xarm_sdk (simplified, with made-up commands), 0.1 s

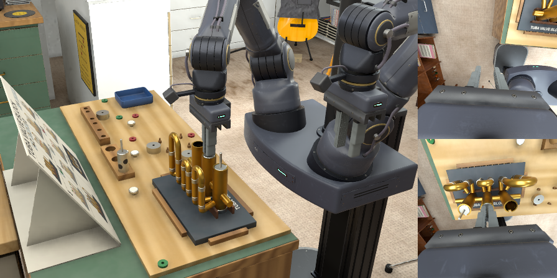R 422 115 1018, 0 0 -100, 0 -100 0, 4. L 266 377 1124, 0 0 -100, 0 -100 0, 30. Base. Camera 856 996 1583, -39 -79 -48, -90 44 1
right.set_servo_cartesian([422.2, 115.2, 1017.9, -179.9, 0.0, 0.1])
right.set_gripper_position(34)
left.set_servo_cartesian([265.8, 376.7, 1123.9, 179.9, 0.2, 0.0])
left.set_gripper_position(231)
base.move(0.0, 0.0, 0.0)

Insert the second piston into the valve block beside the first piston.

right.set_servo_cartesian([421.8, 115.0, 1018.1, -180.0, 0.2, 0.1])
right.set_gripper_position(126)
left.set_servo_cartesian([265.9, 376.9, 1123.8, 180.0, 0.2, 0.0])
